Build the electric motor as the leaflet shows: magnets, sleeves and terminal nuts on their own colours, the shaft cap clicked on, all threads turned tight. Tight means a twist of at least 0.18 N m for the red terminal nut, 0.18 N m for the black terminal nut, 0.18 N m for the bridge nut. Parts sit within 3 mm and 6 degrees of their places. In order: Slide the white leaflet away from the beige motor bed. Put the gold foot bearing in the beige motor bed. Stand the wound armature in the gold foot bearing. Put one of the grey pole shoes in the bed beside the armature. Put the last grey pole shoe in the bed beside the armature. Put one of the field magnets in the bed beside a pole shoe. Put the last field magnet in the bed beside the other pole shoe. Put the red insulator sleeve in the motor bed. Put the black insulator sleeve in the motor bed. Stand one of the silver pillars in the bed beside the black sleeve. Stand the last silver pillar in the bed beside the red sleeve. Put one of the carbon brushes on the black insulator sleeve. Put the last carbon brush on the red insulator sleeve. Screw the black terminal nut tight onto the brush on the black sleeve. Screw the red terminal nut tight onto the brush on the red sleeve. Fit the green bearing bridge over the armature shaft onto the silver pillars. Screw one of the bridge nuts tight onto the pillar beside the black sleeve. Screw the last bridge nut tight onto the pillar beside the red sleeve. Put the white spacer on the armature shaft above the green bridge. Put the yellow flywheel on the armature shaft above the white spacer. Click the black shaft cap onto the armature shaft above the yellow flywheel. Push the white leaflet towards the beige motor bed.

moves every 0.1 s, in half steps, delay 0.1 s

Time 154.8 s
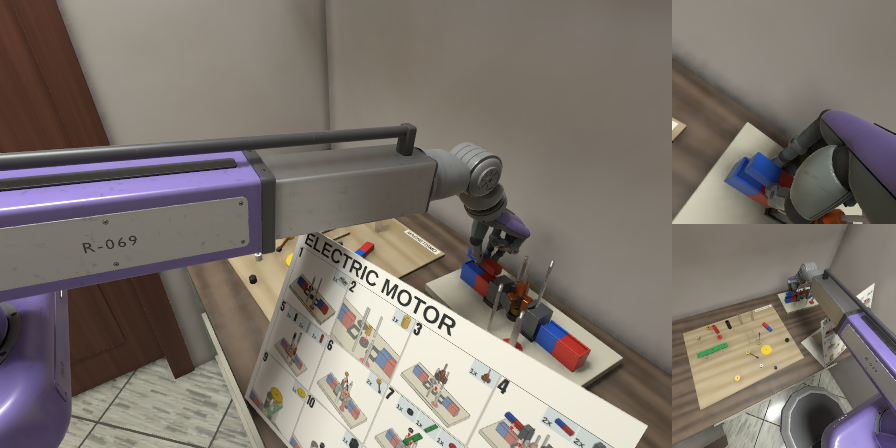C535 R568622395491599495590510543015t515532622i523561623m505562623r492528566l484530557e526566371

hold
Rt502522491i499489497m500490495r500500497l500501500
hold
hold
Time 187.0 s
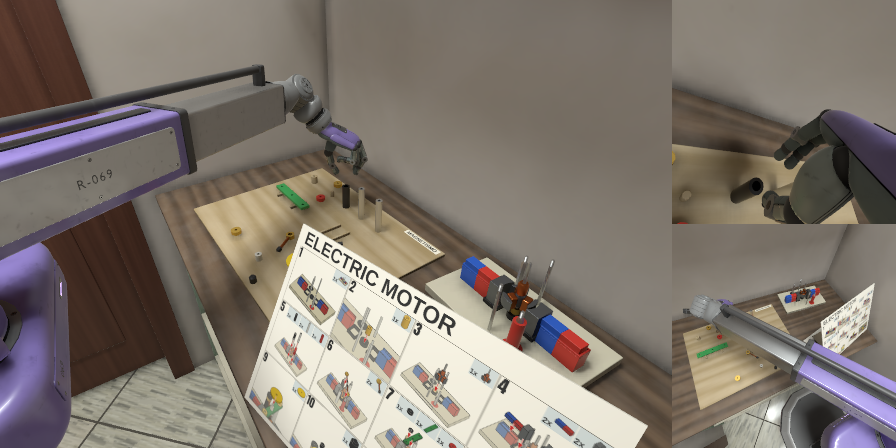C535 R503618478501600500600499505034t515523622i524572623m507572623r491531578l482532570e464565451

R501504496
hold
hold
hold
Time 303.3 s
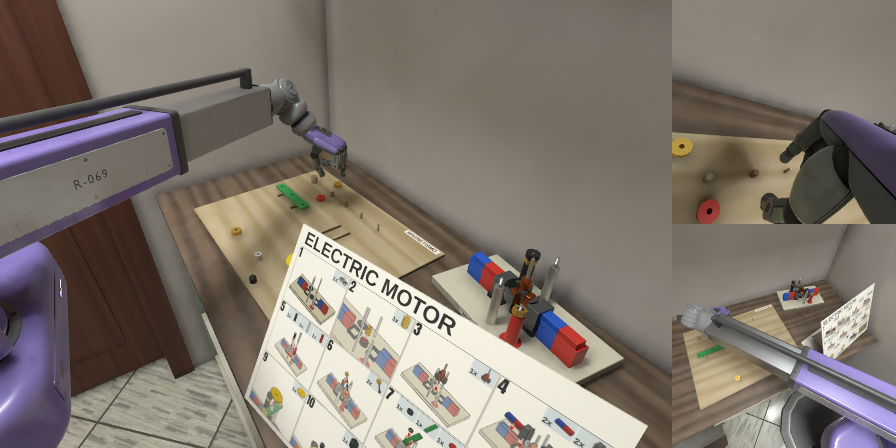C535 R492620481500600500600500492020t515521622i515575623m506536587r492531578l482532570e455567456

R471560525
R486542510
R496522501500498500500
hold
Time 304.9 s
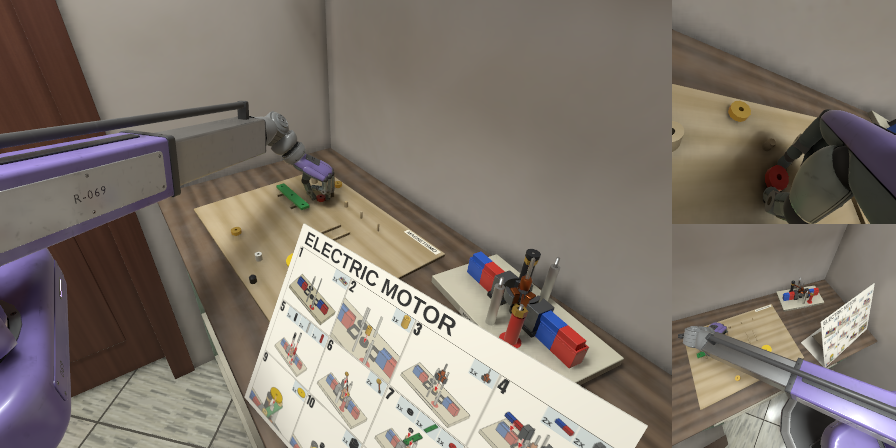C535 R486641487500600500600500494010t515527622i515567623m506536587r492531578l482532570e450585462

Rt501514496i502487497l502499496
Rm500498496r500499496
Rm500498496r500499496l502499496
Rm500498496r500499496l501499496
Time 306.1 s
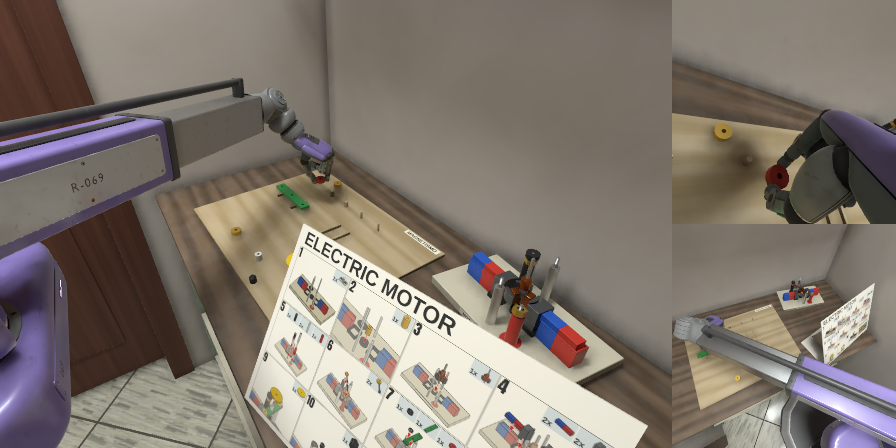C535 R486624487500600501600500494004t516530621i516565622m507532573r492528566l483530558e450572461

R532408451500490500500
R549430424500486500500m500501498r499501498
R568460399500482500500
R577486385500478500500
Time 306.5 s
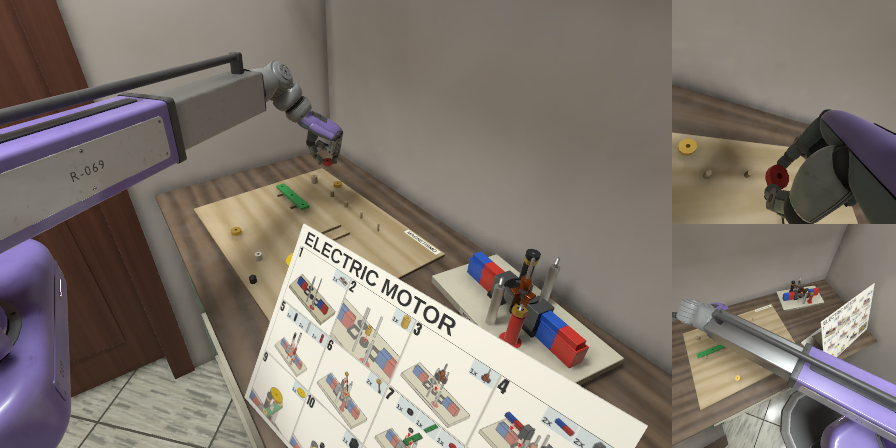C535 R493608476500600501600500501004t516530621i516565622m507532571r492528565l483531557e454557451

R580496379500476500500
R581498377500476498500
R581498377500476498500
R580498379500478500500
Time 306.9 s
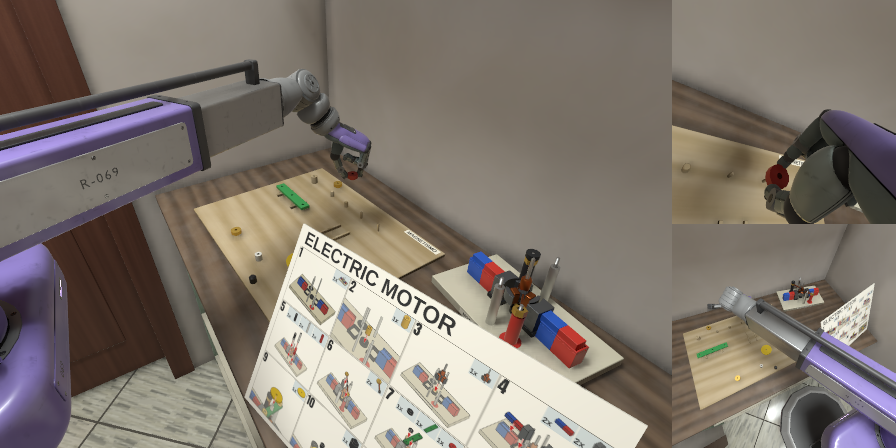C535 R508608454499600501599500517004t516530621i516565622m507533570r492529565l483531557e467556426

R583498377500478500500
R583498377500478500500
R583498376500476498500
R581498377500476498500
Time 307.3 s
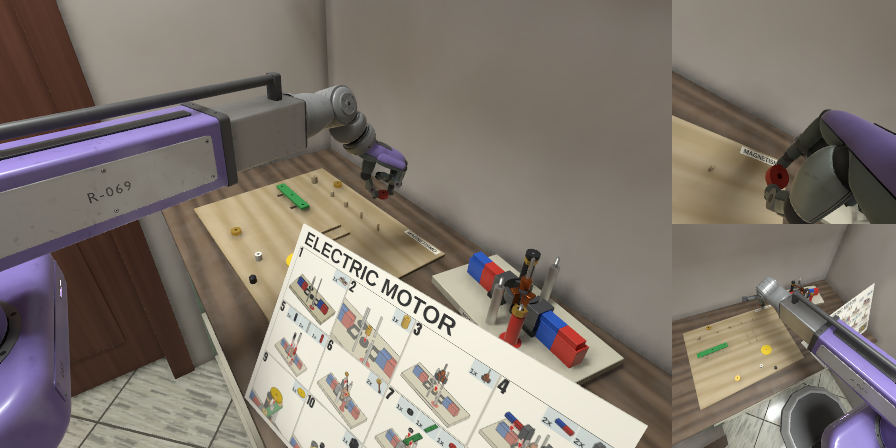C535 R524608431499600501595501532004t516530621i516565622m507533570r492529565l483531557e480556403

R581498377500476498500
R581498377498478500500
R581498377498478500500
R581498377500478500500
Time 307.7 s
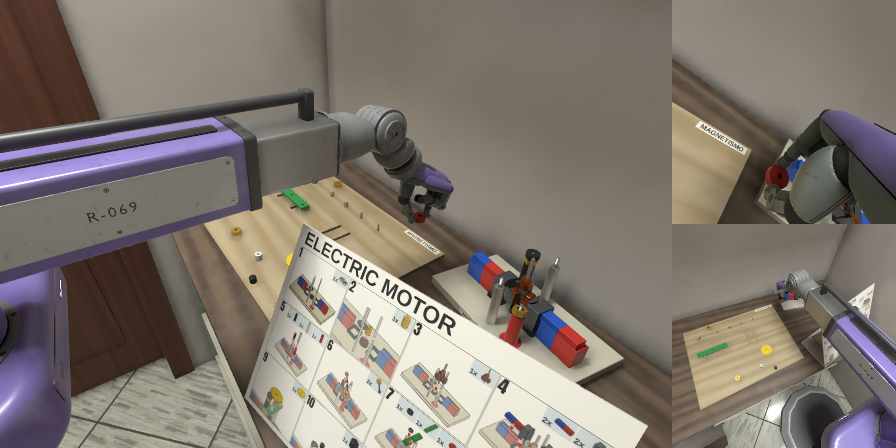C535 R540608408499600500589500546004t516530621i516565622m507533570r492529565l483531557e495556380

R581498377500476498500
R583498377500476498500
R580498379498476500500
R580500381498478500500
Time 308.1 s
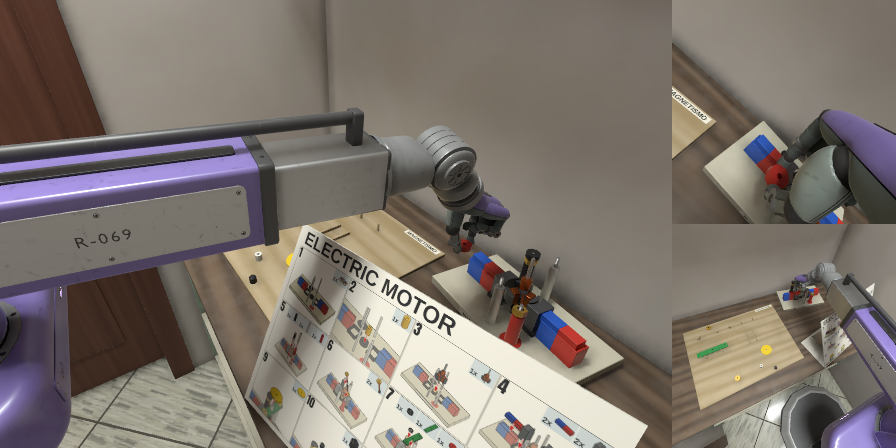C535 R556608385500600501580500560004t516530621i516565622m507533570r492529565l483531557e510556358

R577504385500478500500
R564512402500482500500
R543524433500486500500
R523524464
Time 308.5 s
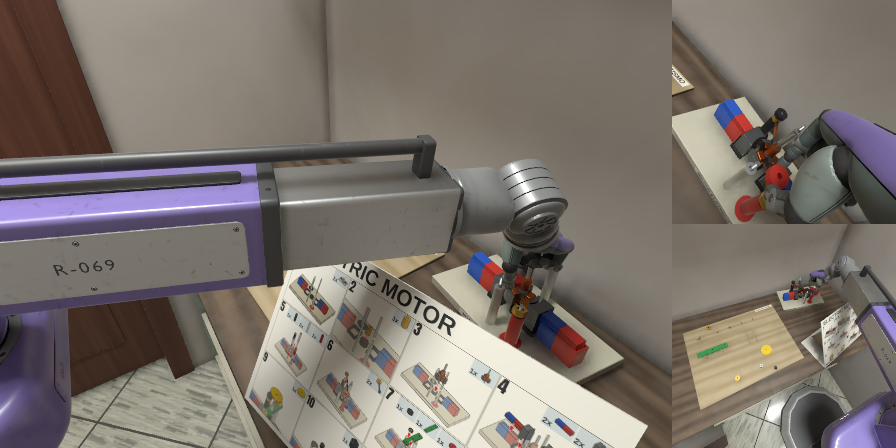C535 R569610365499600500571500570004t516530621i516565622m507533570r492529565l483531557e526557339

R509514483
R501502496
hold
hold
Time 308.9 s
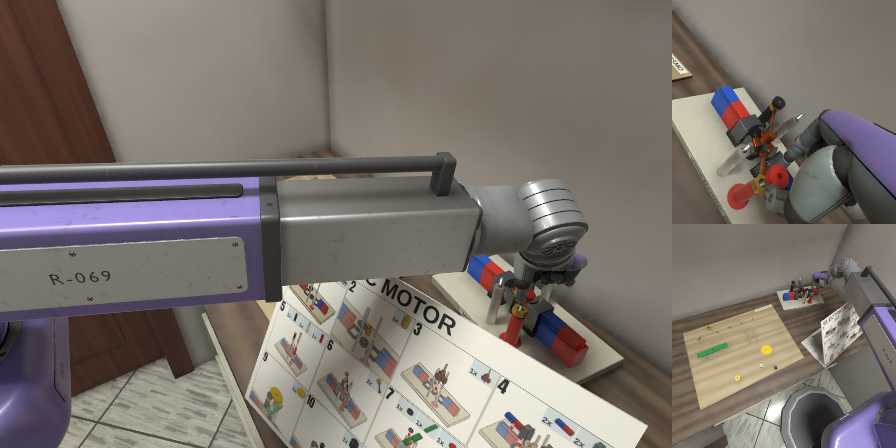C535 R571612361499600500570500572004t516530621i516565622m507533570r492529565l483531557e530560334

hold
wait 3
R500508500500498500500
R500516500502496500500
R500516500
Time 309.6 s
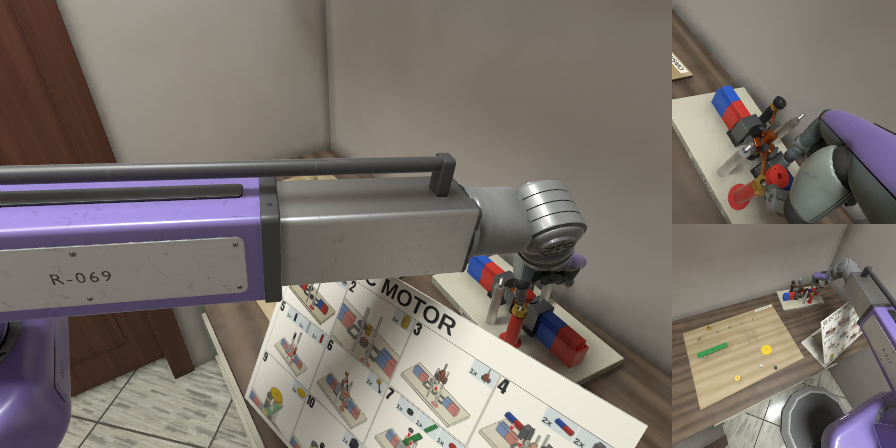C535 R571613362499600500569500572004t516530621i516565622m507533570r492529565l483531557e530560334

R500506498
hold
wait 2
R498500498
R498504498
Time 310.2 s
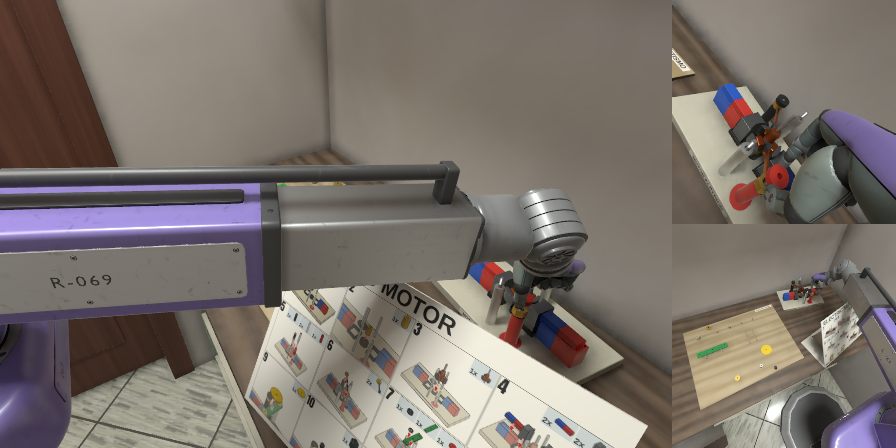C535 R572615362499600501569500573004t516530621i516565622m507533570r492529565l483531557e531562334

R498508498
R498508498500502500500
R498508500
R498510500
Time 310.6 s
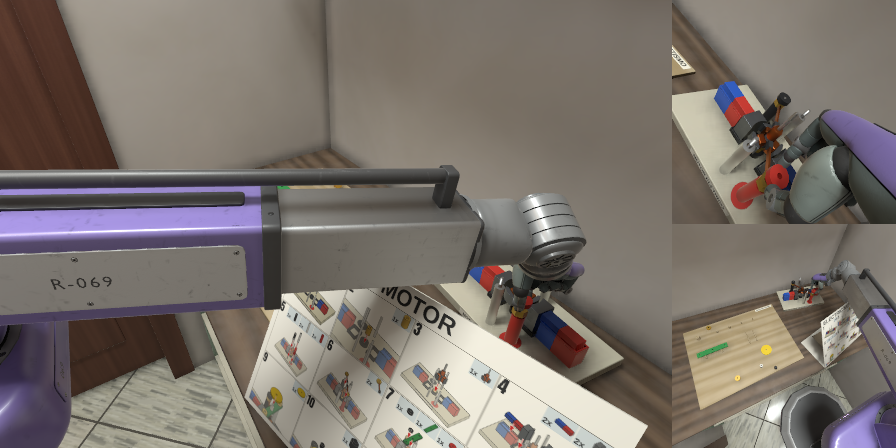C535 R572616361499600501569500572004t516530621i516565622m507533570r492529565l483531557e531564334

R500512500
R500508498
hold
hold
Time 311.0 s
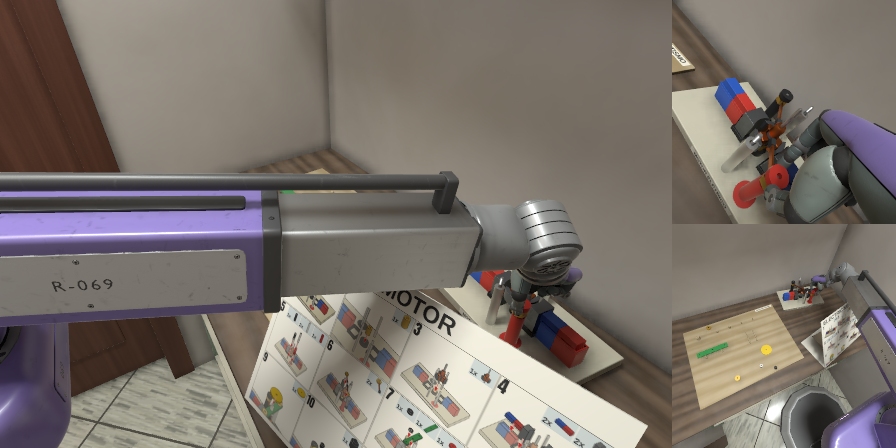C535 R572618362499600501569500572004t516529621i516564622m507533570r492529565l483531557e531565334

R498502500500498500500t501509498i501493499
Rt500502500i500498500r500500499
Rt500499500i500501500r500500499
R500500500r499500500
Rt500499500r499500500
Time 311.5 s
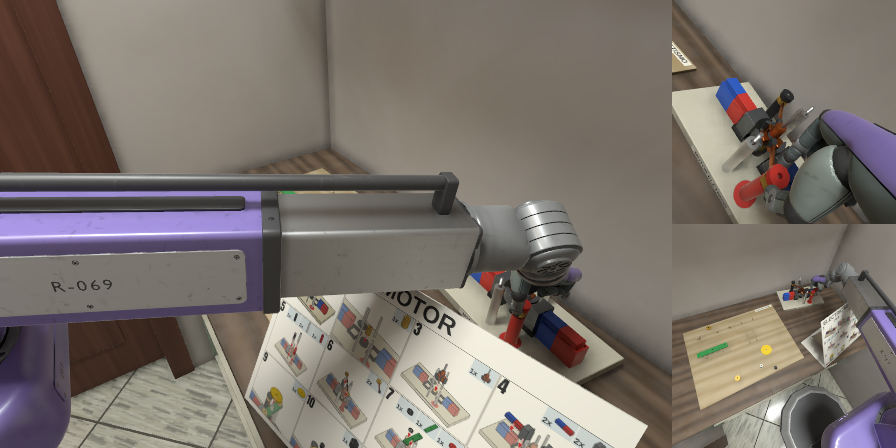C535 R571619362499600501569500573006t516529622i516566623m507533570r492529565l483531557e531565334

R499498496t500499500i500501500r500500499
R496498479498500498500t500497500i500504500r500500499
R491498460
R486498455
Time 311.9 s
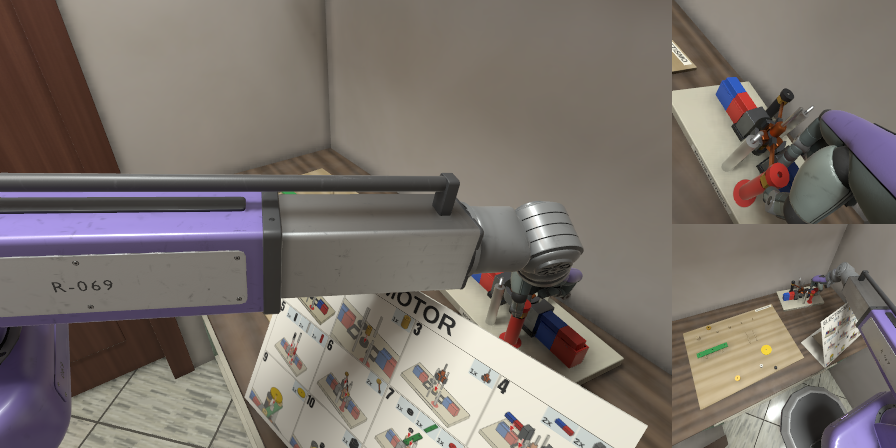C535 R572619361499600501569500573009t515527622i516569623m507533570r492529565l483531557e531566333

R479498461
R470498474i501492500
R462498487i501490500
R460498505i502489499
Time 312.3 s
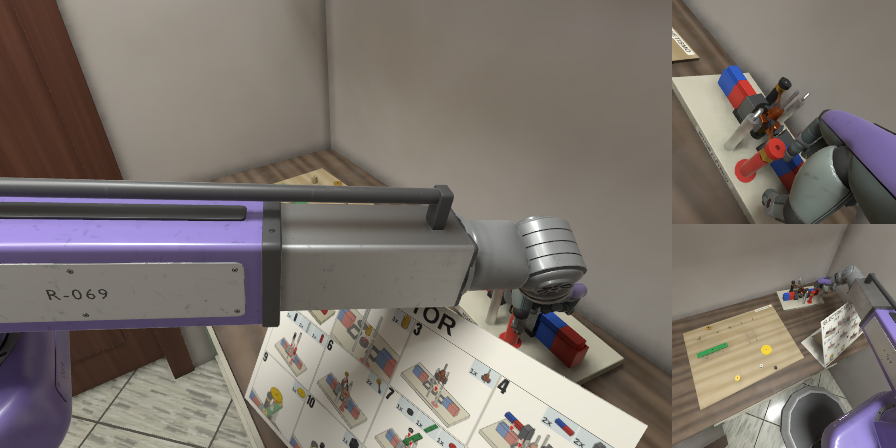C535 R569619353500600500569499572015t515525622i514576623m507533570r492529565l483531557e527565327

R468500520i502494499
R482498529t500498500i500501500m500500505r500500503l500499504
R496498534i499505501m500501505r500501506l500500504
R512498531i499506501m499502511l500501509
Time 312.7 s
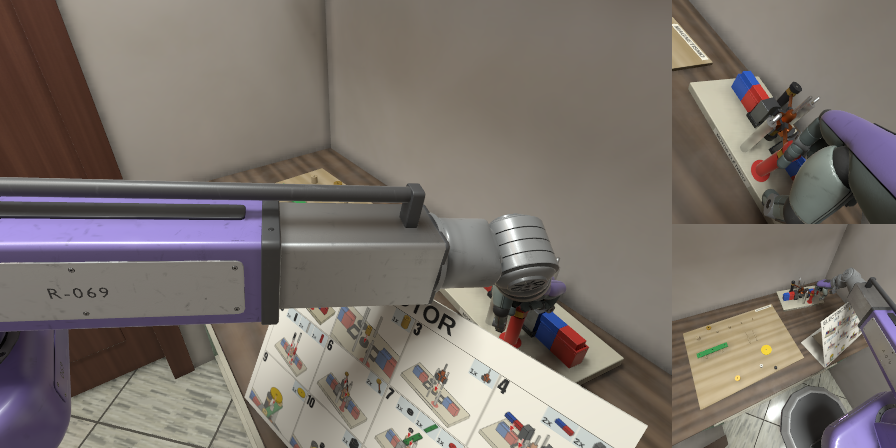C535 R563619356500600500569500573010t515524622i516566622m507533571r492528566l483531558e522565329

R524500523500502500500t500499500i499505500m499501506
R533498508r500501503l500501505
R536498493i498507500m500501503r500501503
R533498476i498509500r500501503l500501502
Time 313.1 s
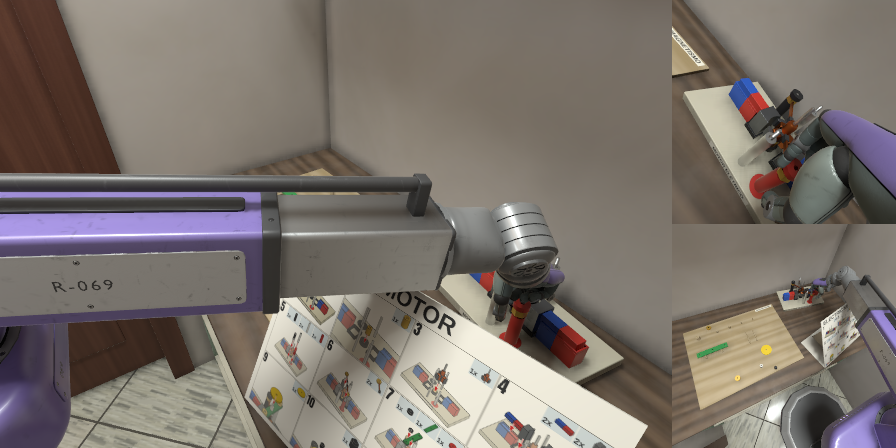C535 R566619361500600500569500572013t515522622i517567622m506534580r492530573l482531565e525565334

R523500464i497504500m500501503r499501503l500501502
R503500462m500501503l500500502
R486498467i499497500
R472498474i500496500l500500501
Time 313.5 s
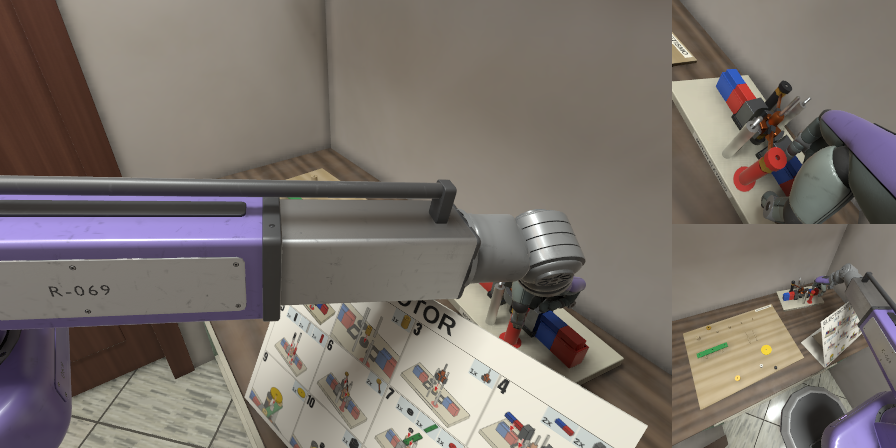C535 R571619356500600500569500572020t515522622i514578623m506535583r491531577l482532568e529566330

R464498487i501494500
R462498505i501492500
R465498522i501492500
R477500536i501495500l501500501
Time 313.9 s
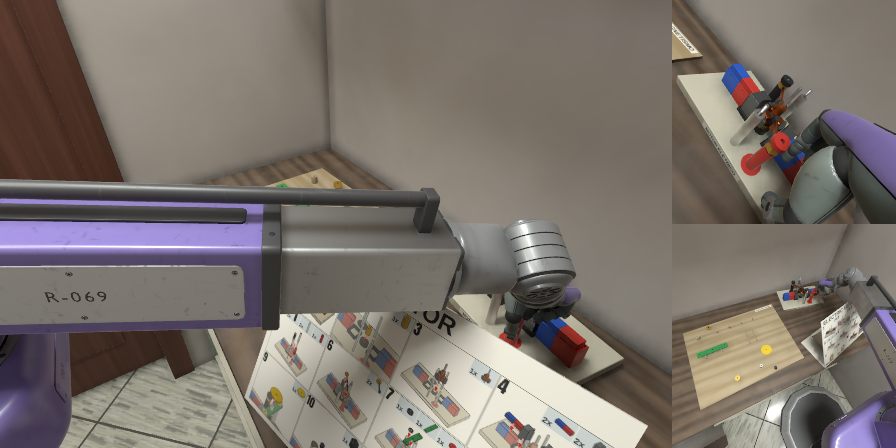C535 R566619352500600500570500571018t515522622i514575623m506536585r491531577l482532569e524565327

R493500535
R512498531i501502500
R524498523i500504500
R533498508i499506500
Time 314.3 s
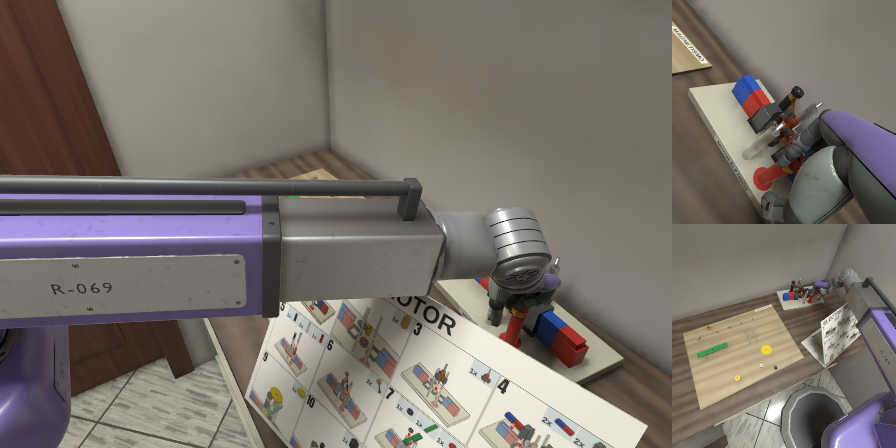C535 R563619359500600500569500572014t515522622i516567622m506536585r491531577l482532569e522566332

R536498493i498509501
R533498476i498510501
R523500464i497506500
R504500460i498500500
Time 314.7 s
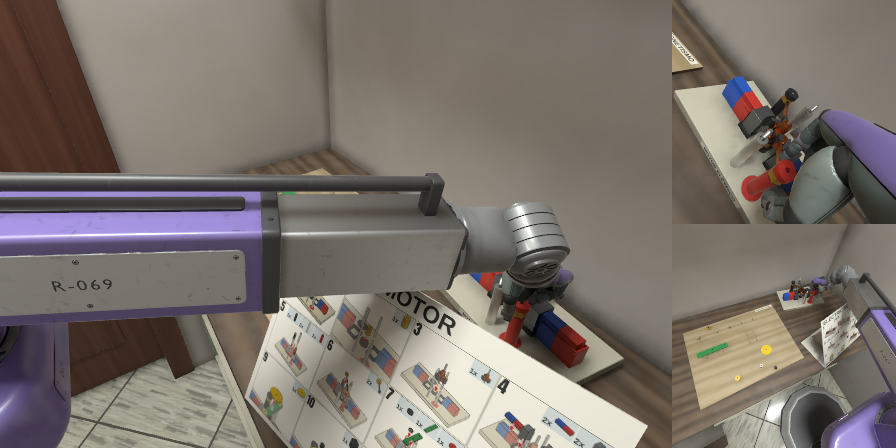C535 R569619360500600500569500572019t515522622i516577623m506536585r491531577l482532569e528565333

R486498465i499498500
R472498474i500495500
R465498489i501494500
R464500505i501492500
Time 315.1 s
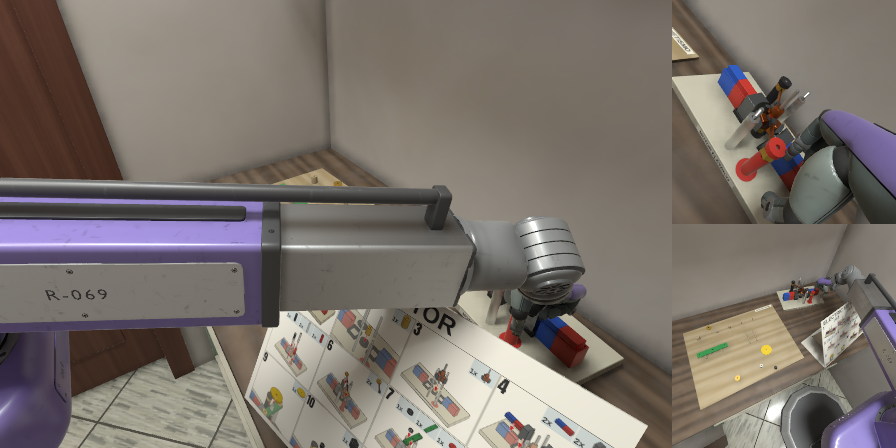C535 R569619353500600500570500572021t515522622i513580623m506536585r491531577l482532569e527566327

R465500522i502493499
R475500536i501495499
R493498535
R512498531i500502500
